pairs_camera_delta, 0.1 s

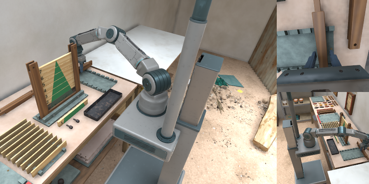R -440 -166 1447, -10 80 60, -88 -35 32, 40. Base. Camera 827, 10 -79 -60

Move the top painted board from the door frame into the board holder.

position x=+2 y=-14 z=-11 rotation rx=+0.0 ry=+0.0 rz=+0.0 | base forward=+0 left=+0 turn_left=+0.0
